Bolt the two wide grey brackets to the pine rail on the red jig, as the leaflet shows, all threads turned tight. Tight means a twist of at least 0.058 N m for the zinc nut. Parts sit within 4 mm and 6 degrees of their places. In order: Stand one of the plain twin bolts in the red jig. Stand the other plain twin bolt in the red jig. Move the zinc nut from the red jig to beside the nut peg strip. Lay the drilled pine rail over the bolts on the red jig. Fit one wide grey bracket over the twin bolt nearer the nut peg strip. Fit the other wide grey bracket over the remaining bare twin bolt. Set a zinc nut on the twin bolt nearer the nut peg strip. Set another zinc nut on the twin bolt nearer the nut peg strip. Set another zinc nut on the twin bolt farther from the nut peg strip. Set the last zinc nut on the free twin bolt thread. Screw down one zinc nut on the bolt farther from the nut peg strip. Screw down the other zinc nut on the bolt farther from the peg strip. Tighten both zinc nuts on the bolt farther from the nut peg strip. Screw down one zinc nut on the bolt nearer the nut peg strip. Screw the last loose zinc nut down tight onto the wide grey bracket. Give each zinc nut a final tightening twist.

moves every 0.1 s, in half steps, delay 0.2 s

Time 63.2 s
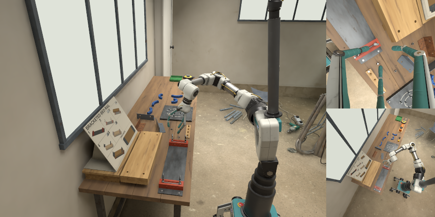C526 R519696580463593500461485591079t500454699i540523699m460523700e599630650

R468490390535454538500e430468436
R464492387542456533500e418460417
R462496386547458526500
R460498382551460520500
R463514383554462515500
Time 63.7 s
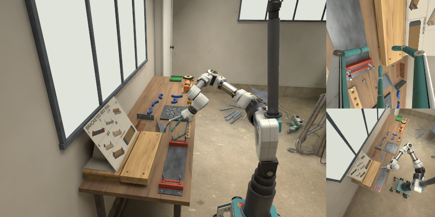C526 R509692555435576502441448562079t500454699i540523699m460523700e581621633

R463530388552464511500
R467556403547470509500
R473578423537476506500
R484586450526484505500
R491576473e470534454
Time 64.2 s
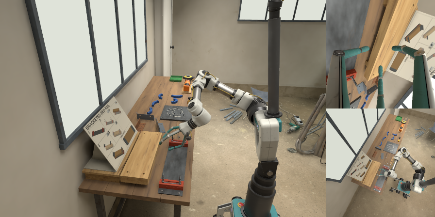C526 R500698532426566511436426520079t500454699i540523699m460523700e563619604

R500548489
hold
R502504499500500500500
R502500499
hold
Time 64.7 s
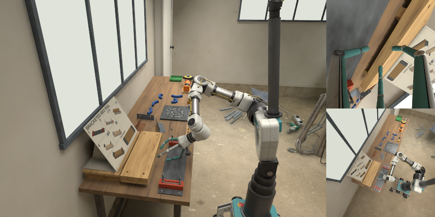C526 R498711527424564512437423510079t500454699i540523699m460523700e559623597

Rt500513500i512507500m488507500
Rt500509502i517510500m483510500
Rt500509502i517510499m483510499
Rt500509502i517510498m483510498
Rt500512500i517510497m483510497
Rt500513499i517510496m483510496
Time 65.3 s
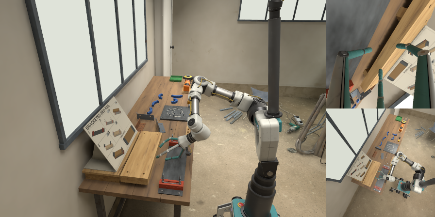C526 R498711527424564512436423510099t500464701i557533699m443533699e559623597

Rt500513499i517510495m483510495
Rt500512499i515509496m485509496
Rt500512499i511506497m489507497
Rt500508499i508505498m492505498
Ri507504498m493504498
